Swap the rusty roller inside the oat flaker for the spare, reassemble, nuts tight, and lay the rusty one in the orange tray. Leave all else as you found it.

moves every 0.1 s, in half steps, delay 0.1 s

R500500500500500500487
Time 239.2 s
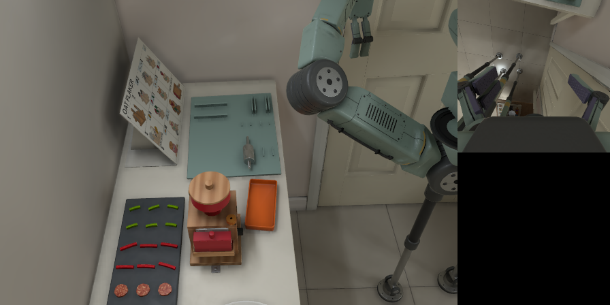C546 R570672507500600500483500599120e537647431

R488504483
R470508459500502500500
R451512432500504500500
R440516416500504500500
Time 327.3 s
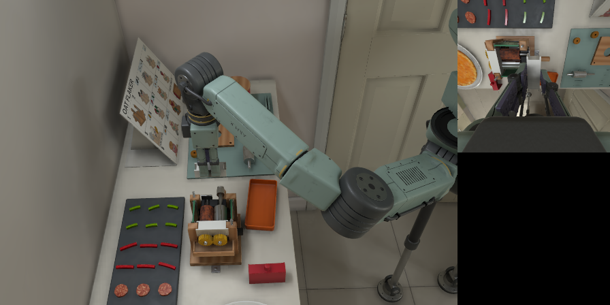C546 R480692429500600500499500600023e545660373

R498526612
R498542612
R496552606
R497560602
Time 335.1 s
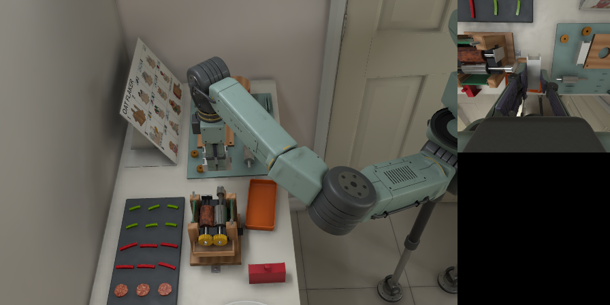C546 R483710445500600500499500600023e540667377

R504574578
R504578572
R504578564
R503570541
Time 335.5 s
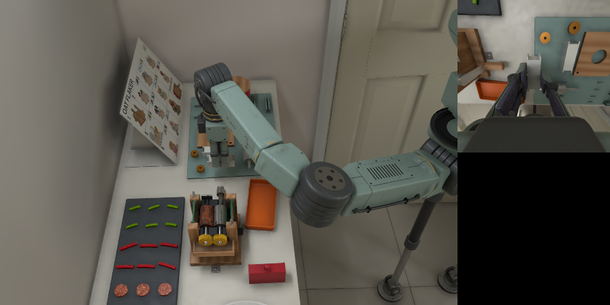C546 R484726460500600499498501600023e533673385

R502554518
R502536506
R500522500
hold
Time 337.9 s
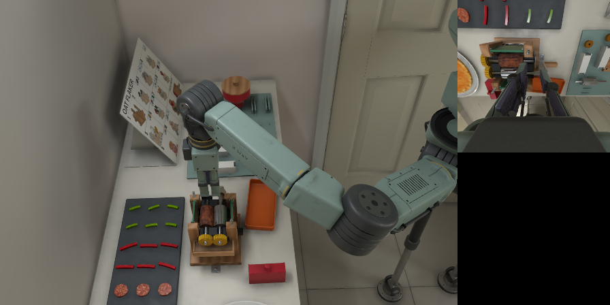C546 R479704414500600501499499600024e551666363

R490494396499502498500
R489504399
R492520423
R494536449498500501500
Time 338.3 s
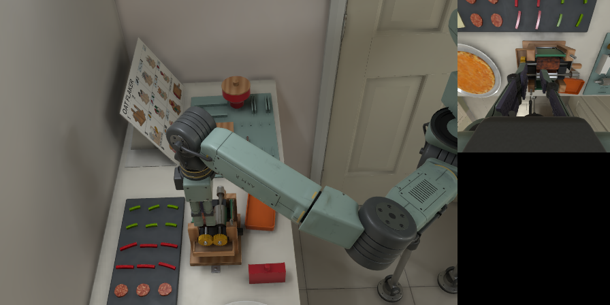C546 R477705394500600501499499600024e556668357

R498544480
R500548494
R500534500
R500520500
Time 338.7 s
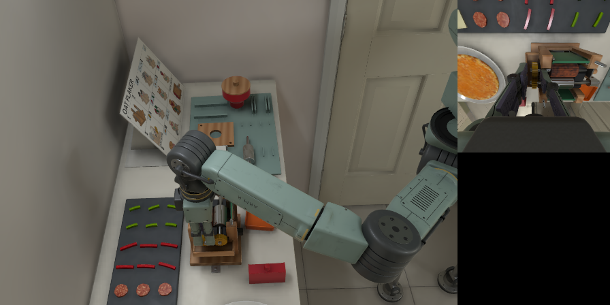C546 R477713391500600500500500600024e557672355

hold
hold
hold
R500500500500500500476
hold
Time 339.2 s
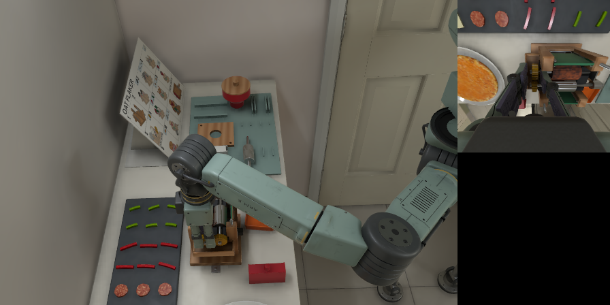C546 R477714391500600500500500600024e557672354

hold
hold
hold
hold
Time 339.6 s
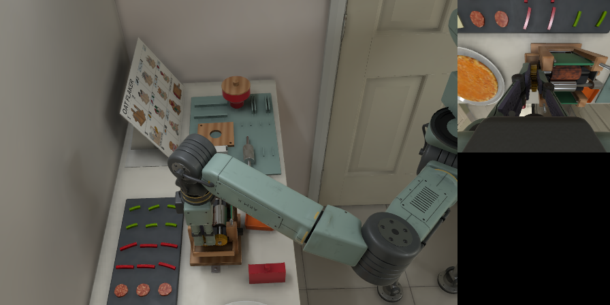C546 R477714392500600500500500600012e557672355

hold
hold
hold
hold
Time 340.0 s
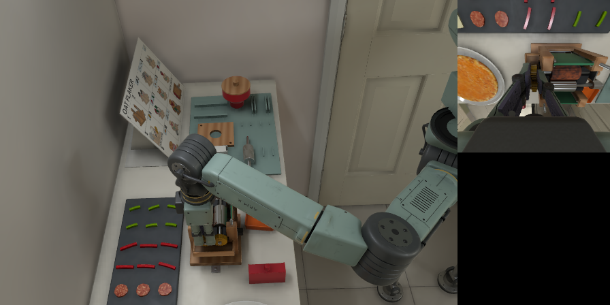C546 R477714392500600500500500600012e557672355

R499500490
R499500477
R501500470
R501500462
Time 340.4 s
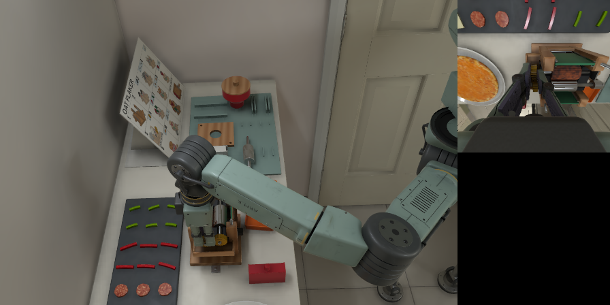C546 R477714391500600502501498600012e557673354

hold
R500500466
hold
hold
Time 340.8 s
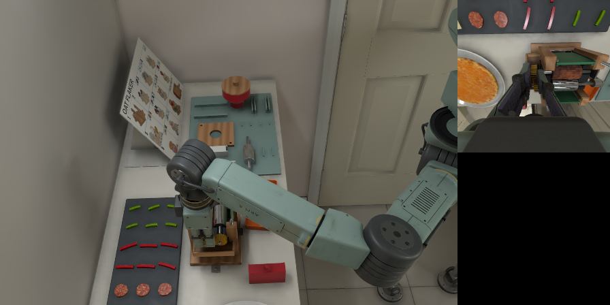C546 R477714386500600501500499600012e559673353

R499470503
R501442510
R506428532
R513438561
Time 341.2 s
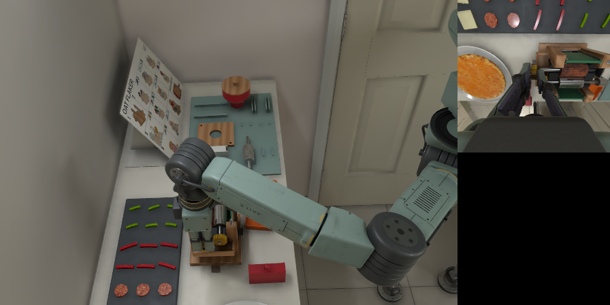C546 R477707387500600500499500600012e558668355

R518454591
R522470608
R522486615
R522494617
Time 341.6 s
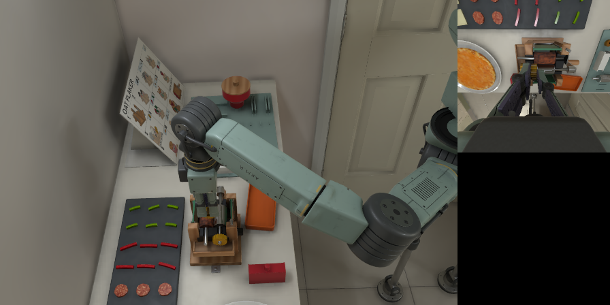C546 R481699406500600500500500600012e553663361

R524502614502498499500
R524506614
R524510614
R524514616
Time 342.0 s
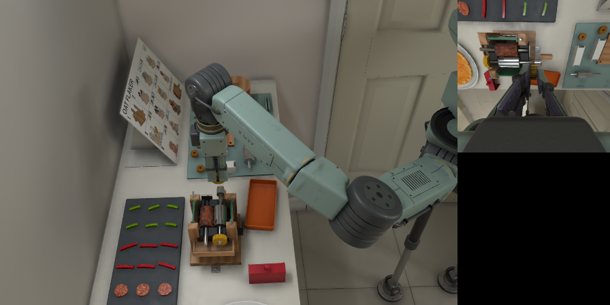C546 R485699429500600500499500600012e547662370

R522518615e465490555
R522520615
R524522614
R524526610
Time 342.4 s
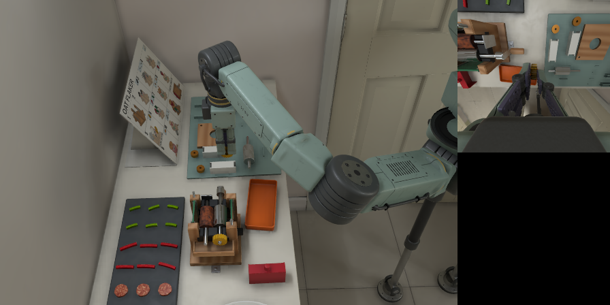C546 R490703453500600500499500600012e539660382

R523528612
R523530612
R522534610
R522538610
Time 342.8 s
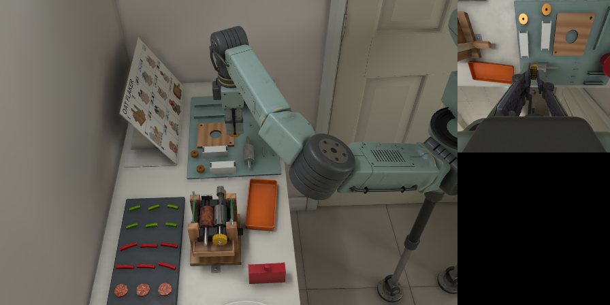C546 R495709475500600500499500600012e532662397

R522544608
R521548605501498502500
R518558597
R516566585
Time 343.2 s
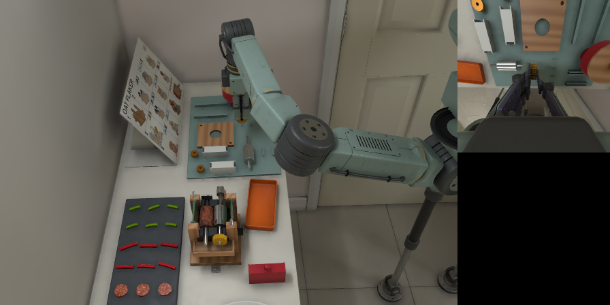C546 R499718497500600499498501600012e528666414

R512568557502500499500
R505560530
R500542506
R500526500
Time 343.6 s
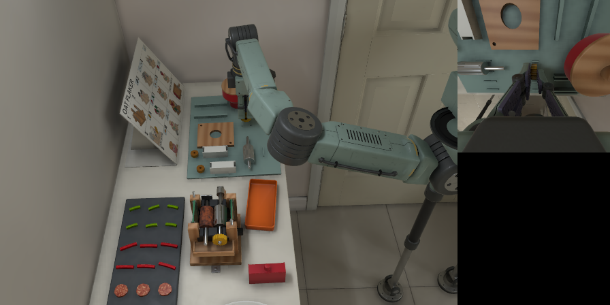C546 R501731508500600500498500600012e525672421

hold
R500502500
hold
hold
R500502500500500500512
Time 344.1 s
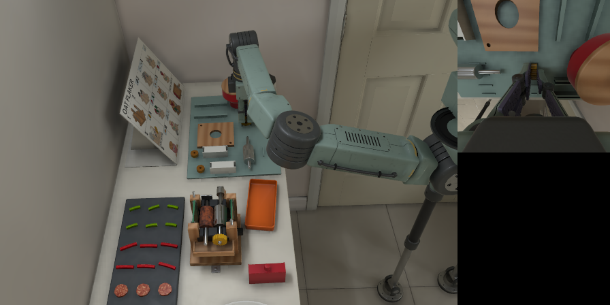C546 R501733507500600500498500600012e525672420

hold
hold
hold
hold
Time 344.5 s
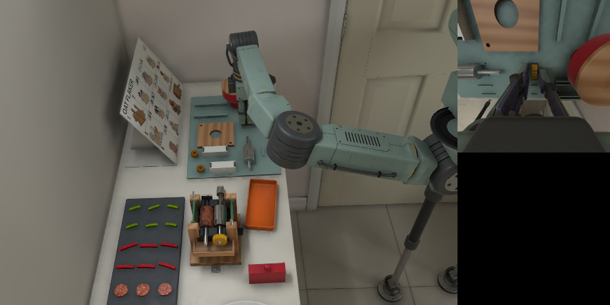C546 R501733508500600500498500600024e525672420

hold
R500492500
R500478500
R498462488
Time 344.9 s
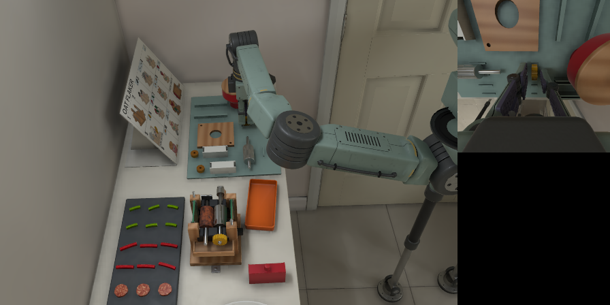C546 R501731508500600500498500600024e525671420

R494452466
R485452440
R480454418
R477458402
